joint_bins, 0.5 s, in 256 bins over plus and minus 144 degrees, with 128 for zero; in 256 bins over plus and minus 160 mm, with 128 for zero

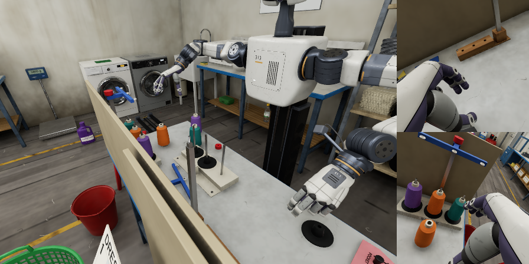R joints 35 92 -31 140 -126 57 -105, 459 -302 237, 25 22 -94, 96 -19 21, 96, tips 15 -12 123, 21 106 124, 4 106 125, -13 107 122, -28 104 102. L joints 71 99 -95 122 63 -25 45, 439 398 94, 11 -26 -96, -99 -6 -10, 41, tips 15 -19 125, 24 -74 125, 6 -75 125, -10 -40 66, -22 -39 60. Torso joints 657. Camera 858 555 535, -48 -73 -49, -82 57 -4

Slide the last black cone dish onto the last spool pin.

128 128 128 128 128 128 128 255 128 128 128 128 128 128 128 128 128 128 128 128 128 128 128 125 131 121 122 134 140 123 109 128 128 128 128 128 128 128 128 128 128 128 128 128 128 128 128
